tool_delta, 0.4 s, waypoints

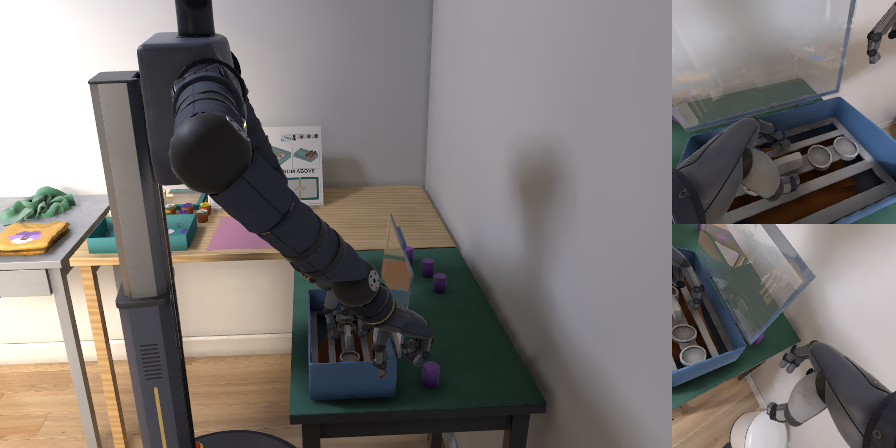R 100 613 861, -1 100 0, 84 1 55, 54, tips 15 12 124, 24 82 125, 6 81 125, -10 40 66, -21 39 60. L 18 706 1105, 5 86 -51, -100 2 -6, 42, tips 15 -17 124, 24 -75 126, 6 -75 125, -10 -42 59, -22 -40 54. Base. Camera 765, -1 38 93, 100 1 0

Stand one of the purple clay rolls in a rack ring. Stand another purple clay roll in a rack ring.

R501501499501498494501t500500500i500500501m500500500r500500500l499500499 L500501445502498500513t500506500i500493500m500493500r500501505l500501504 B500500500
